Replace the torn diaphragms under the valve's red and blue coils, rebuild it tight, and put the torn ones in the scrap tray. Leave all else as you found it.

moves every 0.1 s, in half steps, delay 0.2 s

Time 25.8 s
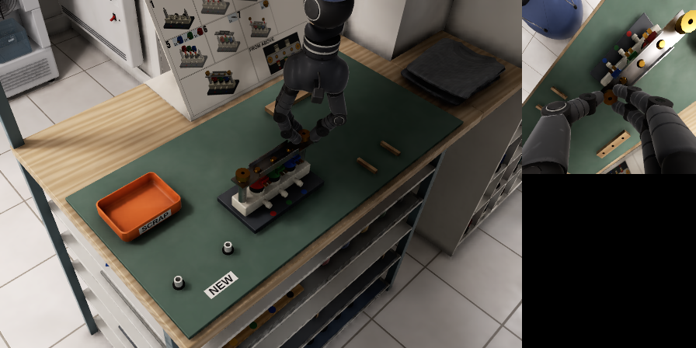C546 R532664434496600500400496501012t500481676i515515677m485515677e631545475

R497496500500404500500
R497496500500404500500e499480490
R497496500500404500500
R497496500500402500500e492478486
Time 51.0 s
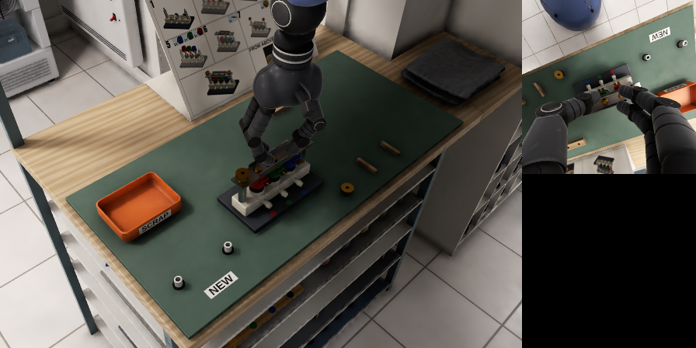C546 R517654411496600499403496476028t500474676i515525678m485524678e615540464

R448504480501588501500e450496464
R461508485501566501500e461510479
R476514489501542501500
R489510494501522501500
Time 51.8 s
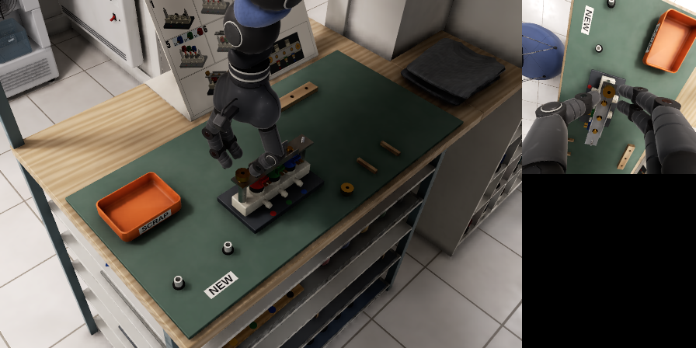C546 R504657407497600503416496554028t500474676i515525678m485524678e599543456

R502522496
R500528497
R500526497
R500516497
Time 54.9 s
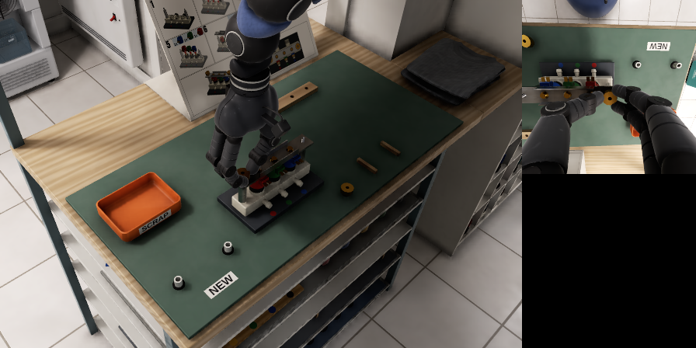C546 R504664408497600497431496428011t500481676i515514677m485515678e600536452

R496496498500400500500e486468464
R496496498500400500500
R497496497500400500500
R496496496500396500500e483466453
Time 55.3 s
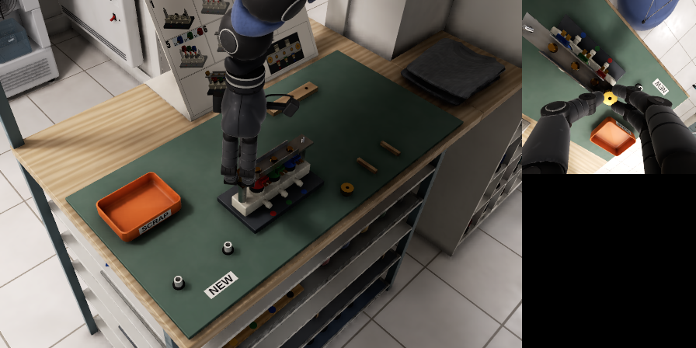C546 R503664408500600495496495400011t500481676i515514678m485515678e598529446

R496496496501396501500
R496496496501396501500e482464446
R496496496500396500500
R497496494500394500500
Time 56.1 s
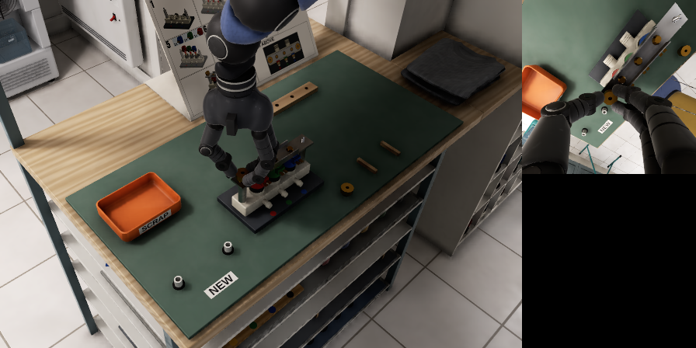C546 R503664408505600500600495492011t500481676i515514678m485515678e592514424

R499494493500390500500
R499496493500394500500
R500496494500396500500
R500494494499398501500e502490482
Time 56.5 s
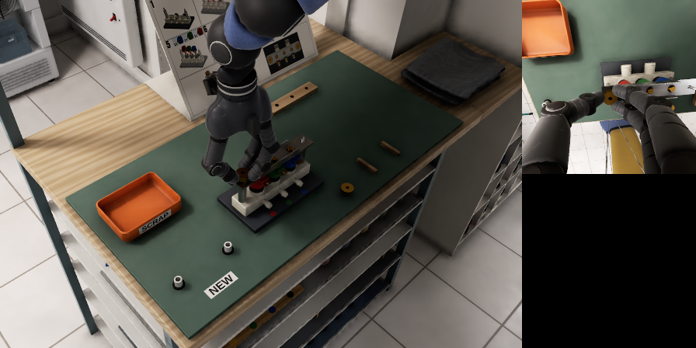C546 R503664407504600503575495566011t500481676i515515678m485515678e590506410

R502496496499400501500e506498503
R502496496499400501500e507500513
R502496496500400500500e504500510
R502496496500402500500t500513495i500489496m500488496e505502514
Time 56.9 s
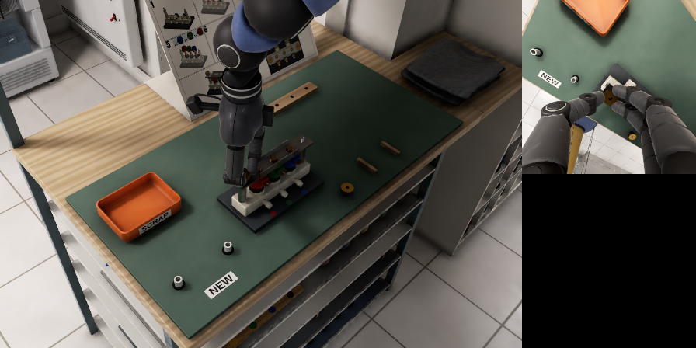C546 R503664407501600505510495599011t500481676i515515678m485515678e591503405

R499496496500426500500t500505498i500496498m500495498e506508524
R499496496500454500500t500499500i500501500m500501500e506514533
R499496496500480500500t500498500i500502500m500502500
R499496496500494500500t500497500i500503500m500503500
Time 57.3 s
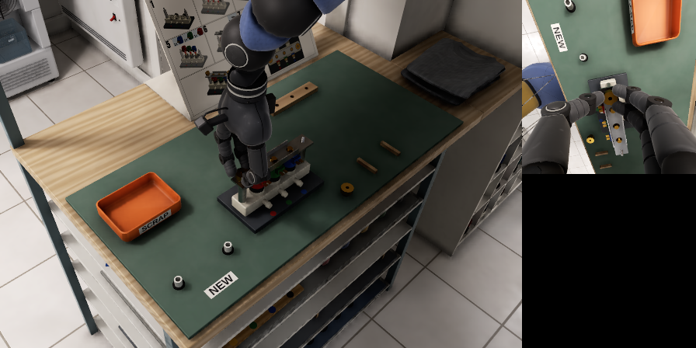C546 R504664407498600504447495585012t500481676i515515678m485516678e592502407

Rt500497500i500504500m500504500
Rt500495500i500508500m500507500
Rt500497500m500507499
Rm500505500
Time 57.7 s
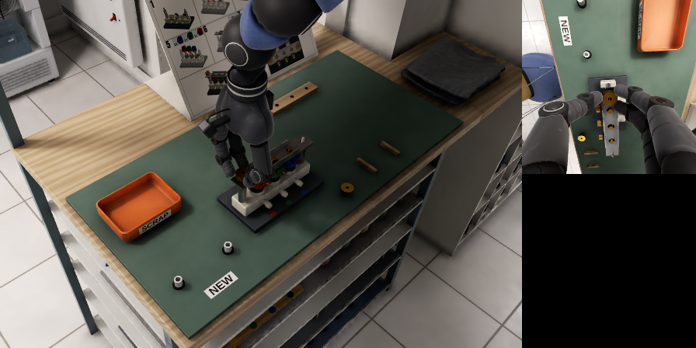C546 R503663407497600504439496579019t500477676i515518678m485519678e593503409

R500492497500504500500m500501500e499508517
R500486497500508500500e506510530
R500486497500532500500e508528558
R500490497500562500500e504538562
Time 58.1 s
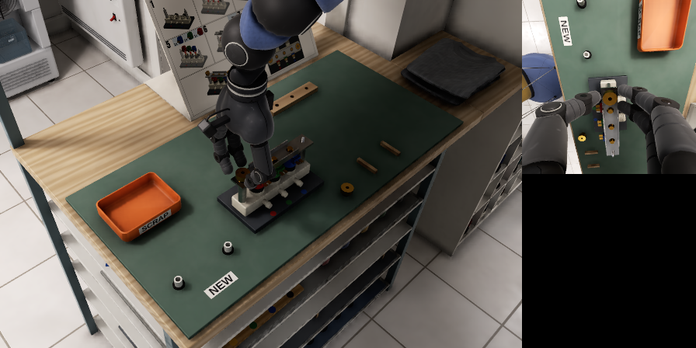C546 R504663407498600504440496580028t500474676i515524678m485526678e594503410

R499496499500586500500
R497498497501600499500
R497498494501606499500
R496498496501608499500
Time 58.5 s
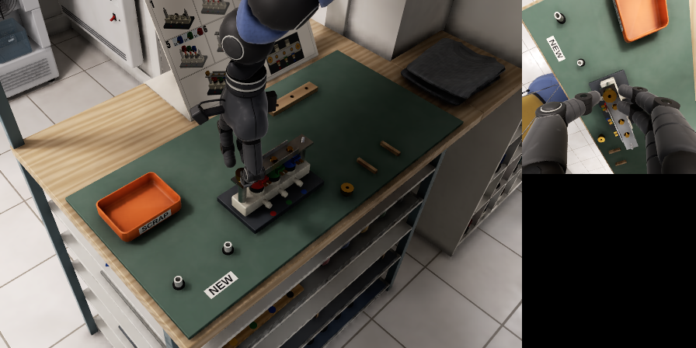C546 R503661407499600504476496597028t500474676i515525678m485525678e595509421

R499498499500610500500e492540538
R500498500501610501500
R499498499503608500500
R499498499501608499500
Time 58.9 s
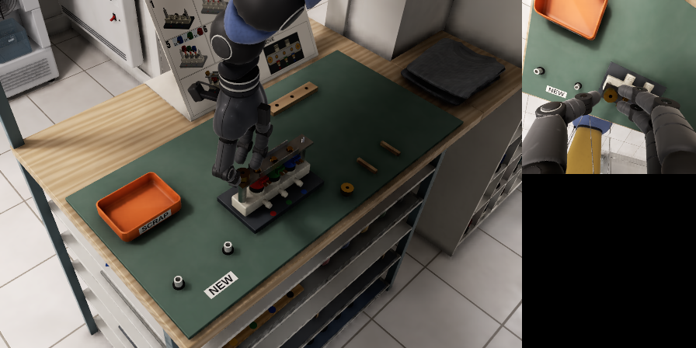C546 R503661407502600503552496585028t500474676i515525678m485525678e594516430

R499498499500606500500
R500498500500604500500e500542541
R501498501500604500500
R500498500501604499500
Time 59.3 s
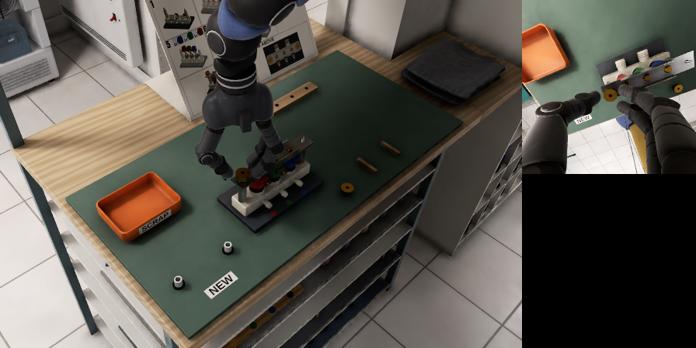C546 R503661407504600502595495532028t500474676i515525678m485525678e594525439

R501500499500604500500e505546537
R501500499500602500500
R503498500500602500500
R504498499501602499500e506540533
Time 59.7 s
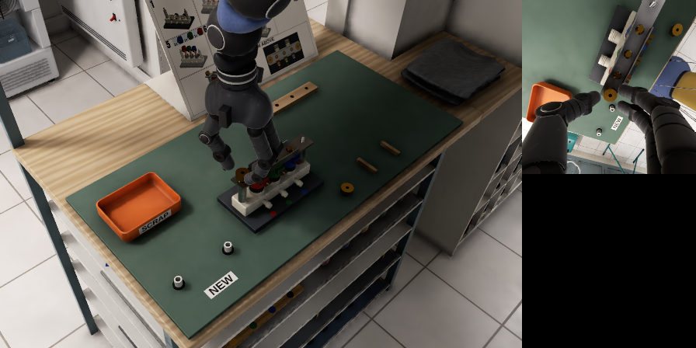C546 R503661408504600498590496457028t500474676i515525678m485525678e596533447

R501498499501602499500
R502498496500600500500e506536527
R503498497500598500500
R504498496500598500500
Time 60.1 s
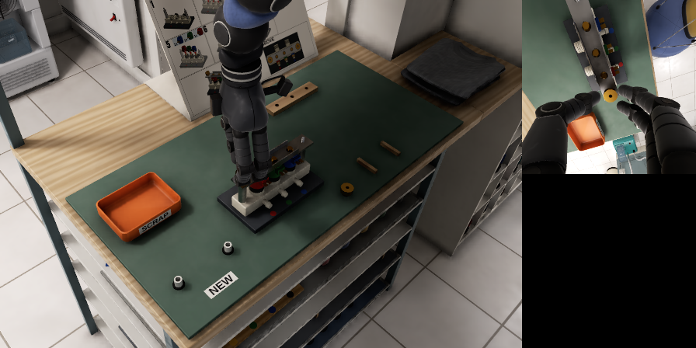C546 R503661408502600496537496407028t500474676i515525678m485525678e598541454

R503498497500600500500e504534521
R503498497500600500500
R502498496500600500500
R503500494500600500500e497528511
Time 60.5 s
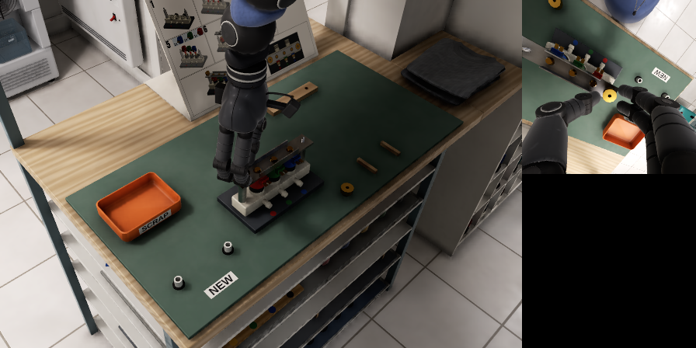C546 R503661408498600496458495409028t500474676i515525678m485525678e600548459

R503498494501598499500
R502496493501598499500
R500498494500596500500e493508498
R500498494501590501500e498456477
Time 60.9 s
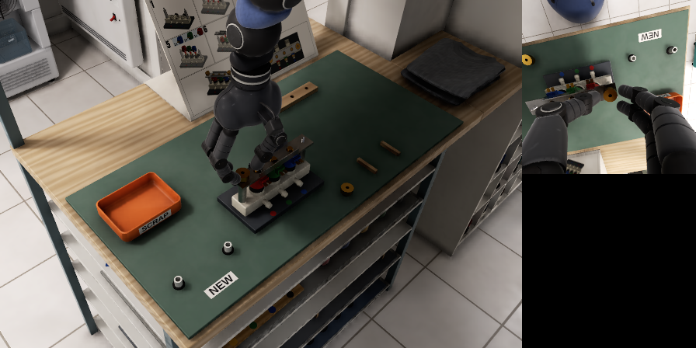C546 R504661408496600498408496460028t500474676i515525678m485525678e600553462

R500498494501574501500t500504500i500495500m500495500e498434466
R500506494500544500500
R500512497500518500500t500504500i500495500m500495500
R500510500t500504500i500495500m500495500
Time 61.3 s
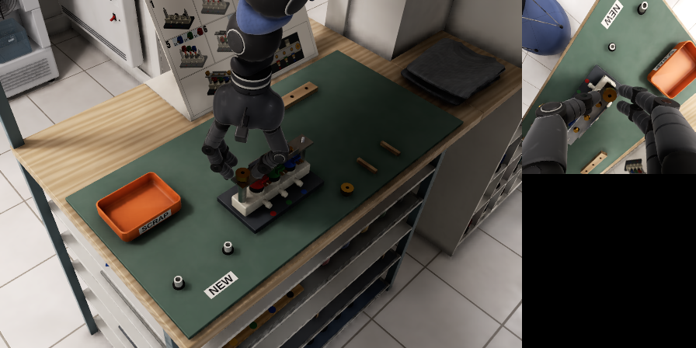C546 R504661407496600502403495523026t500475676i515524678m485524678e599547458

R500502500t500504500i500495500m500495500e500500500
Rt500499500i500495500m500495500
Ri500501500m500495500
Rt500503499i500497499m500498499
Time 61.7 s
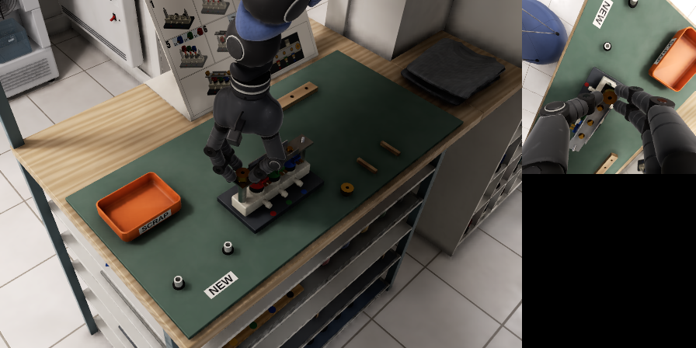C546 R504663407496600502405496531017t500479676i515518678m485518678e599547458

Rt500512496i500492497m500493497
R502500496500490500500t500516495i500489496m500491496
R502500496500464500500t500514495m500490496
R500500497500438500500t500514495i500489496m500489496e504490499
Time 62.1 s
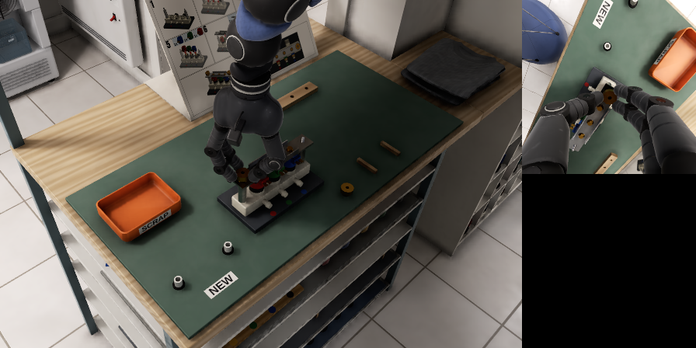C546 R504663407496600502405495530014t500480676i515517678m485516678e599546458

R499500499500416500500
R499500499500406500500t500515494i500488496m500488496e503482492
R499500499500402500500t500517493i500487495m500487495
R499498499500400500500t500518492m500486494e500476486
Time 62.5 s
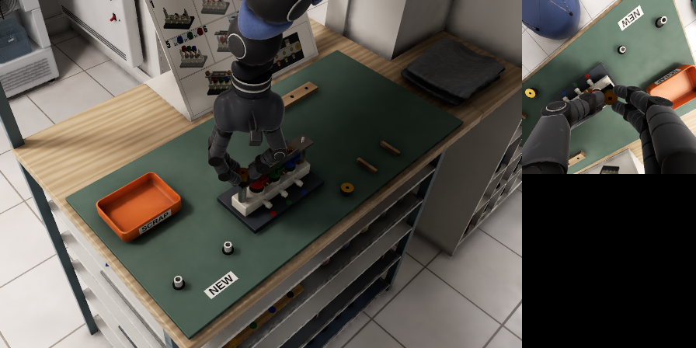C546 R504664407495600500402495482012t500481676i515515678m485515678e600544457

R499498499500400500500
R497498497500400500500e495472477
R497498497500398500500
R497498497500398500500e488470470
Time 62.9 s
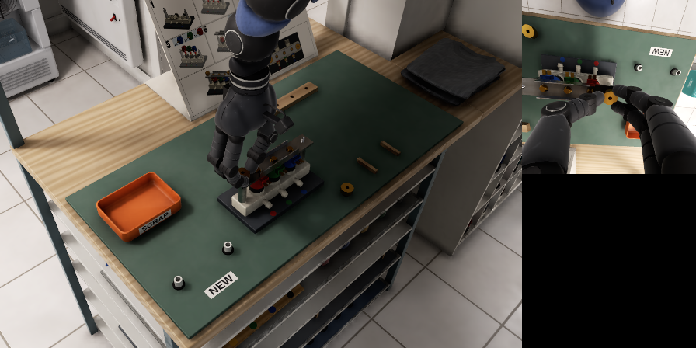C546 R504664408497600497438496421011t500481676i515515678m485515677e600538454

R497498497500398500500
R497498497500398500500e484468463
R497498494500398500500
R497498494500398500500
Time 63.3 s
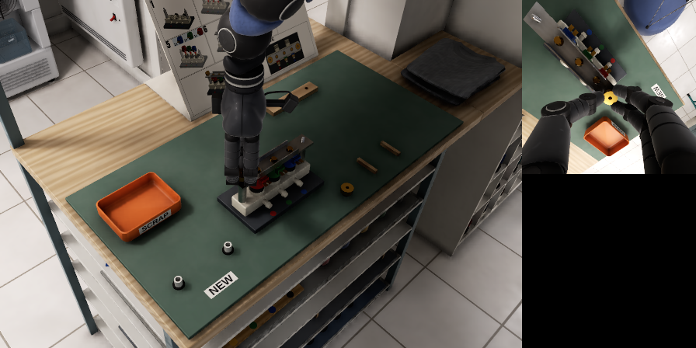C546 R503664408500600495508495400011t500481676i515515678m485515677e598531448

R497498494500398500500e483468453
R497498494500396500500
R499498493501394501500e482464446
R499498493501394501500
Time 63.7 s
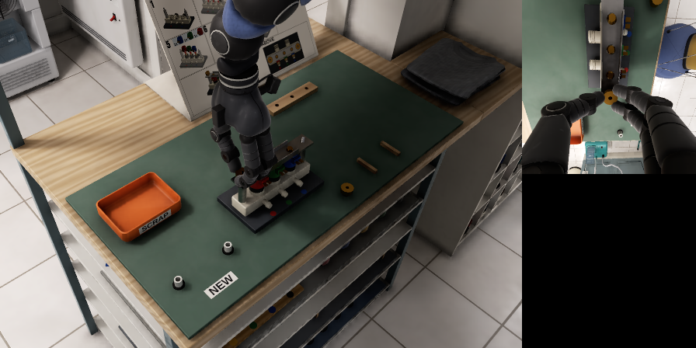C546 R503664408503600496567495426011t500481676i515515678m485515677e596524439

R499498493500392500500e485464443
R499498493500390500500
R499496493500390500500
R500498494500390500500e489468442
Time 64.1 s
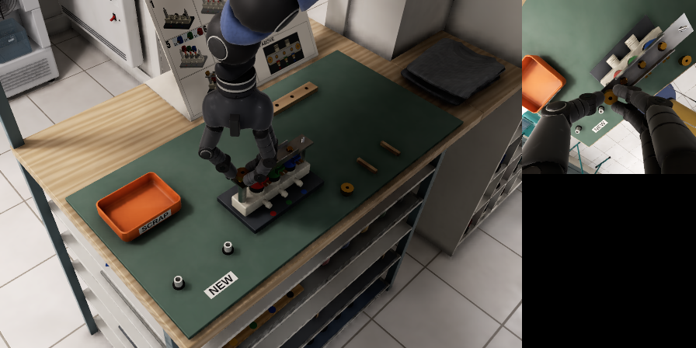C546 R503664407505600500600495494011t500481676i515515678m485515677e593515427

R500498494500390500500
R500496494500392500500
R500498494499390501500e496474449
R502498496499392501500t500516493i500485494m500485494
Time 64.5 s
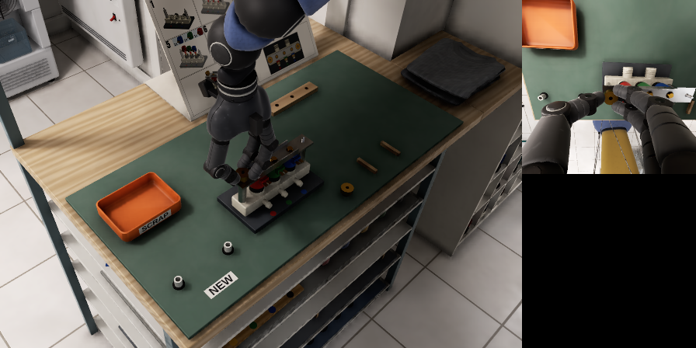C546 R503664407504600504567495574011t500482675i515516678m485516677e591508414

R502496496500398500500e501488480
R500498497500402500500e504500507
R500498497499402501500e507502516
R500496497499408501500t500512495i500490496m500489496e507502516
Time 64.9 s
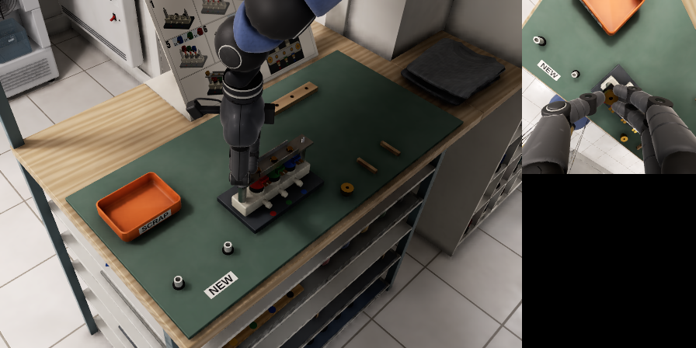C546 R504663407500600505496495600011t500482675i515516678m485516677e591503404

R500498497500432500500t500503499i500497499m500497499e506510527
R497498497500460500500t500499500i500501500m500501500e505516534
R497498497500484500500t500498500i500502500m500502500
R499498496t500497500i500504500m500504500
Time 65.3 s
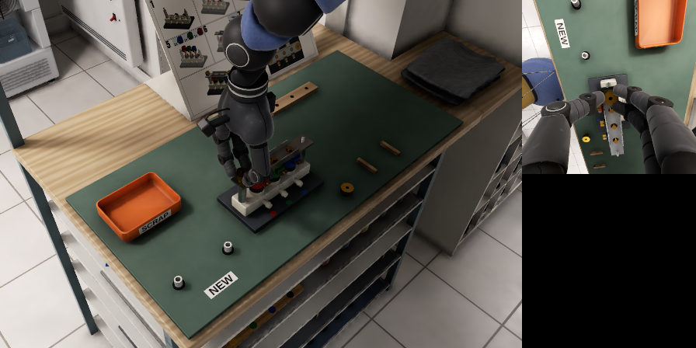C546 R504663407498600504442495582013t500481676i515516678m485516678e593502407

Rt500497500i500506500m500505500
Rt500495500i500506500m500507500
Rt500497500i500505500m500506500
R500496497m500503500
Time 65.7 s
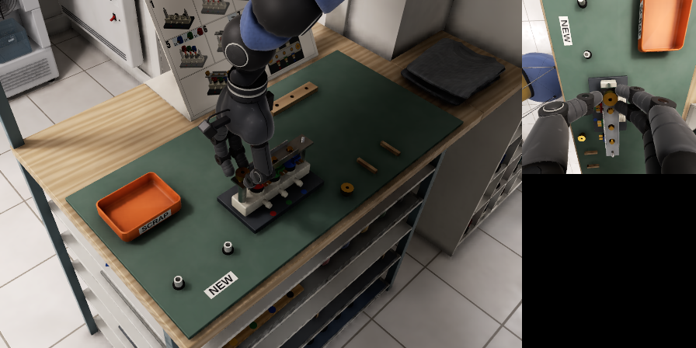C546 R504663407498600504439496579021t500477676i515521678m485521678e593503409

R500490497500504500500e504508519
R500484497500514500500e509514538
R499486499500542500500e508532564
R499492499500570500500e500538561
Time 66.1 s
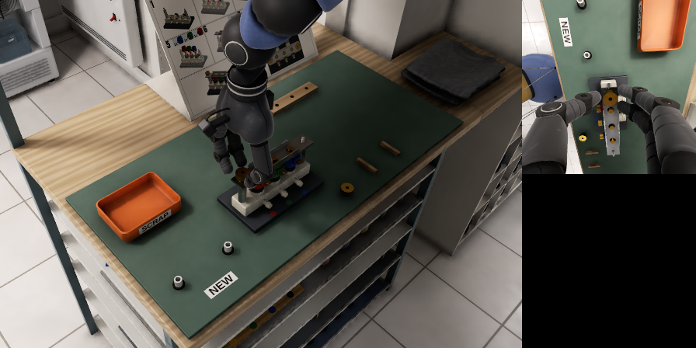C546 R504662407497600504441496581028t500475676i515524678m485525678e594503410

R499498499500592500500
R497498494501602499500
R497498494501606499500
R497498497501610499500
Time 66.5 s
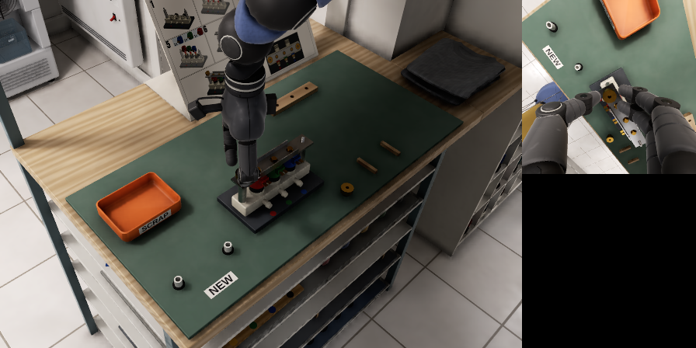C546 R503661407499600504491496599028t500475676i515525678m485525678e595509422

R499498499500610500500e492540538
R499498499500608500500
R499496499503608500500
R500498500501610499500
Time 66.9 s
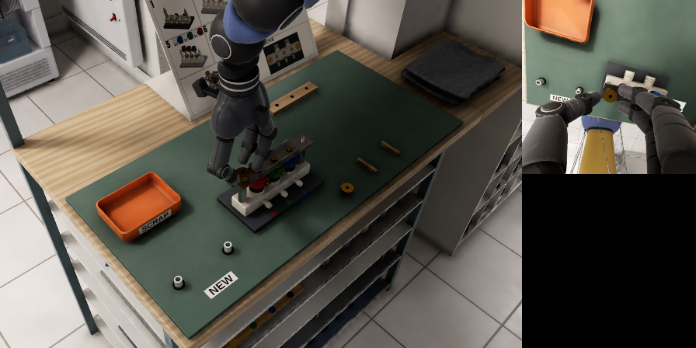C546 R503661407503600503557496582028t500475676i515525678m485525678e594517430

R499500499500608500500e497546541
R499500501500606500500
R500498500501602499500
R501498499501604499500
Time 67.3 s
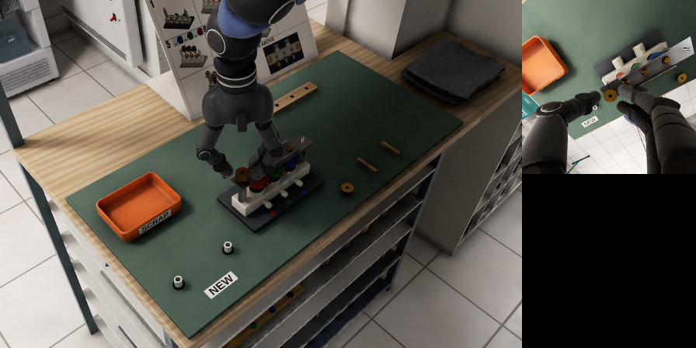C546 R503661407504600500600496508028t500475676i515525678m485525678e595525439

R501498499500604500500e506542538
R503500500500604500500
R503498500500604500500
R504498499501600499500e508540531
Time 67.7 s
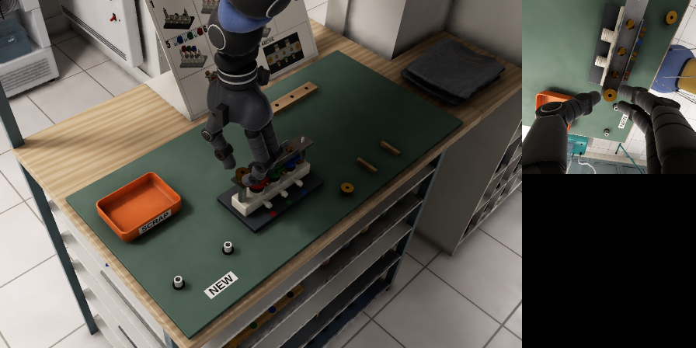C546 R503661407504600497583495445028t500475676i515525678m485525678e596534448

R503498500501600499500
R502498496500598500500e506536527
R503498497500600500500
R504498496500598500500
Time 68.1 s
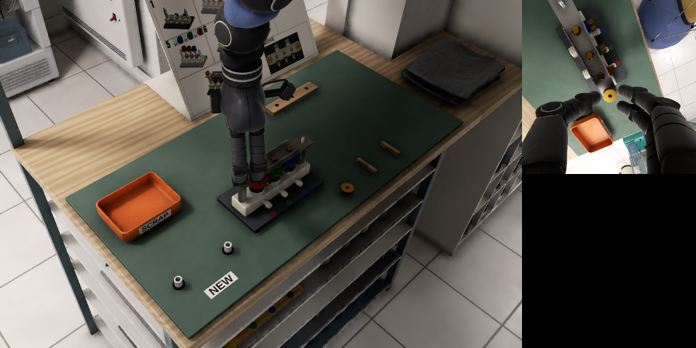C546 R503661408501600496514496401028t500475676i515525678m485525678e598542455

R502498496500600500500e504532519
R502498496500598500500
R503498494500598500500
R503498494501598499500e497528511
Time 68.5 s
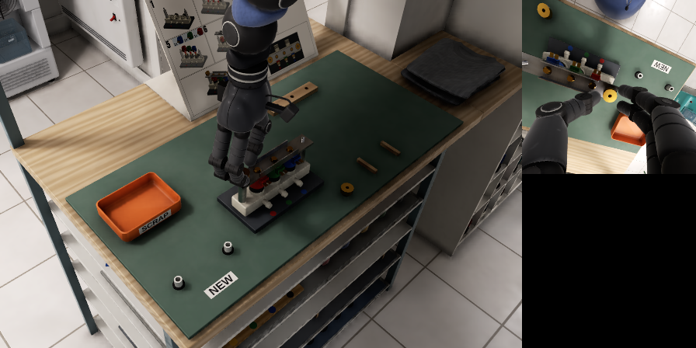C546 R503661408497600496445495417028t500475676i515525678m485525678e600549460

R502498496501600499500
R500498494500600500500e493522504
R502500493500594500500e496490493
R500496494500586500500e497444470
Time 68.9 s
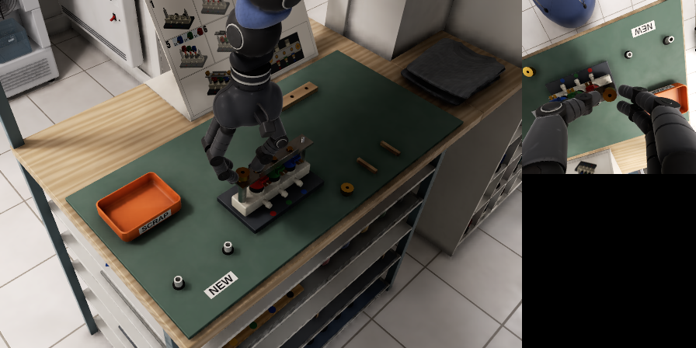C546 R504661408496600499403496474028t500475676i515525678m485525678e600554462

R500500494501564501500t500504500i500496500m500496500e495444469
R502508496501534501500
R500512497500512500500i500496500m500496500
R500510500t500504500i500495500m500496500
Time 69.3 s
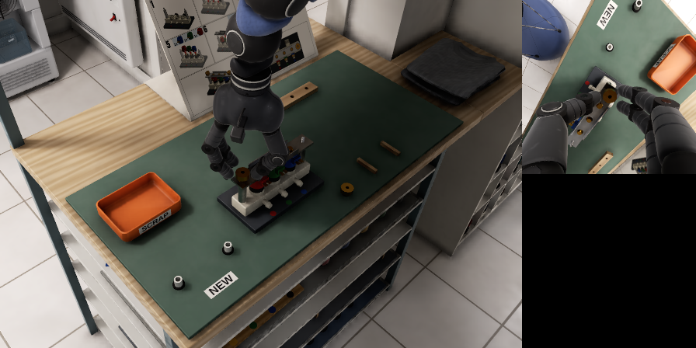C546 R504662407496600502404495528024t500476676i515523678m485523678e599546458

Rm500496500
Rt500499500i500496500m500496500
Rt500498500i500501500m500496500
Ri500501500m500499500
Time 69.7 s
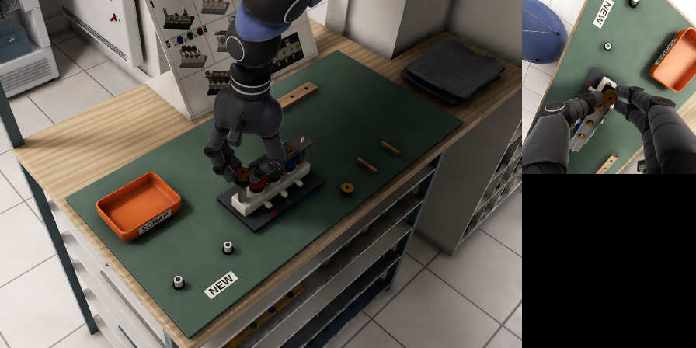C546 R504664407496600501405496530017t500479676i515519678m485519678e598547458

Rt500508498i500494498m500495498
R500498497500484500500t500512496i500491497m500493497e501496499
R501498499500456500500t500509497i500493498m500494498
R500496500500430500500t500510497i500494498m500493498e507484496
R500496500500410500500t500511496i500492497m500492497
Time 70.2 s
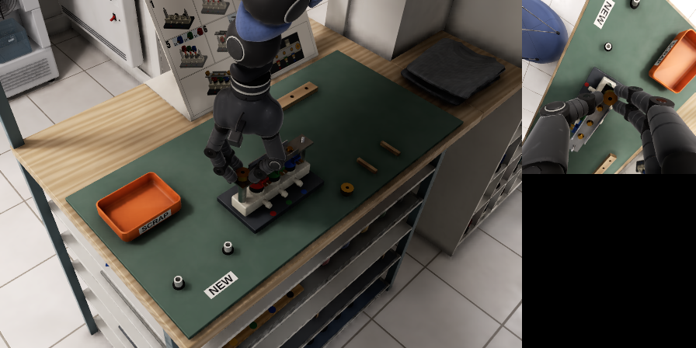C546 R504664407496600501404496526014t500480676i515517677m485517678e599547458

R499496499500400500500t500513495i500491497m500490496e505478490
R497496500500400500500t500515494i500489496m500489496
R499496499500400500500t500517493i500488496m500487495e499474484
R497496500500400500500
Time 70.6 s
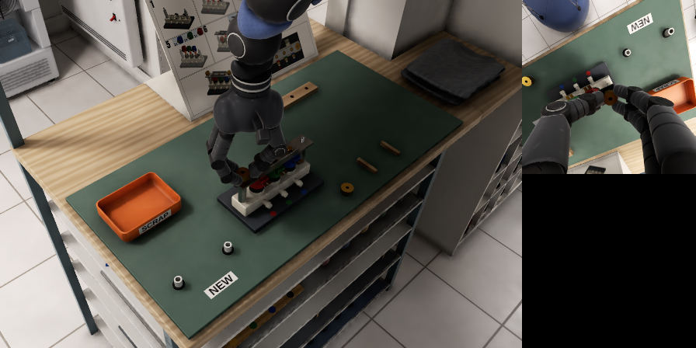C546 R504664407496600499406496466013t500481676i515516677m485516677e600542456

R497496497500400500500t500518492i500488495m500487495e495470477
R497496497500398500500
R497496497500398500500e490470469
R496496496500398500500
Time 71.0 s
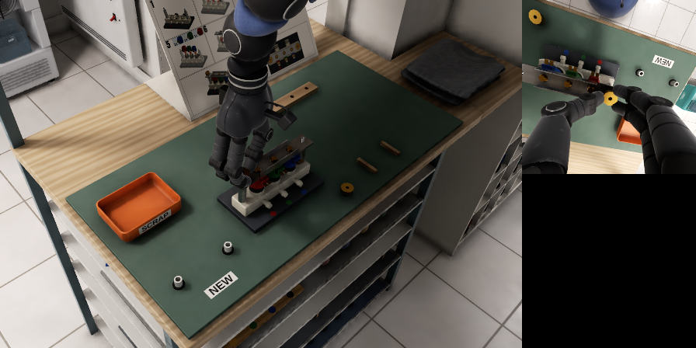C546 R504664408498600496452496412012t500481676i515515677m485515677e600536452

R496496496500400500500e486468464
R496496496500400500500
R497496494500398500500e484464454
R497496494500396500500
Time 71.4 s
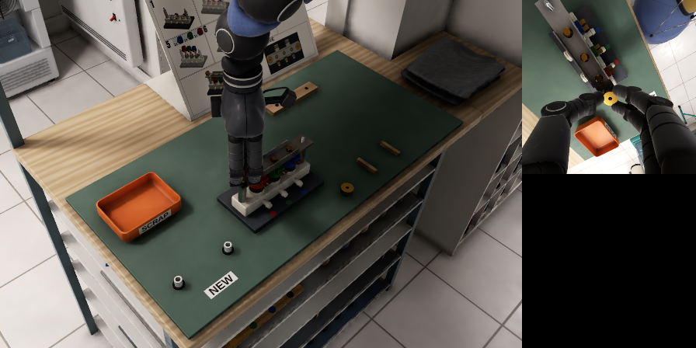C546 R503664408501600496515496401011t500481676i515515677m485515677e597529445

R497494494500396500500e485464449
R497494494500394500500
R499496493500394500500e486466447
R499494493499392501500
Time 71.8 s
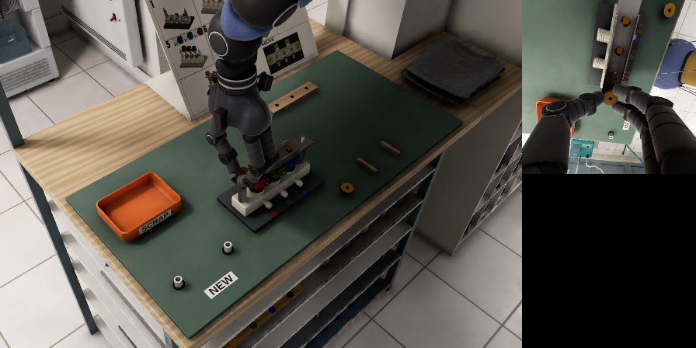C546 R503664408504600498584495446011t500481676i515515677m485515677e594521434

R499494493499390501500e488464443
R499496493501390501500
R502494493501390501500
R502494493500390500500e493470443
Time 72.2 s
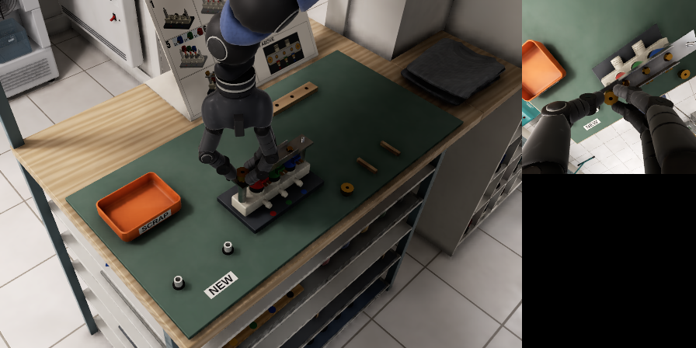C546 R503664407505600500599495511011t500482676i515516677m485516677e592513423

R502496496500390500500
R502494496500392500500
R502494496499396501500
R500494497499396501500e503490486
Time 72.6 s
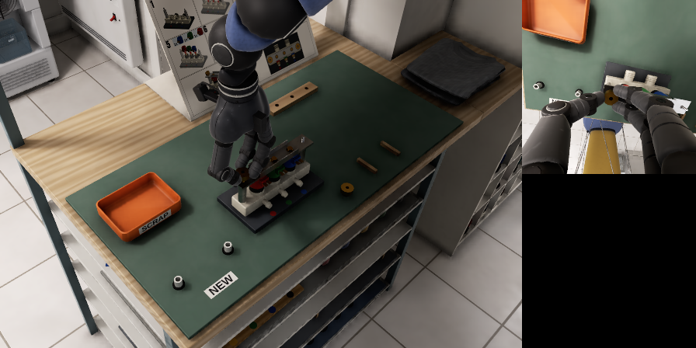C546 R503663407503600504552495585011t500482675i515516677m485516678e591505410

R500496497500400500500e505498506
R500496497500402500500e505502514
R499496499500420500500t500508497i500493498m500493497e505504520
R499494499500446500500t500501500i500500501m500500501e508510531
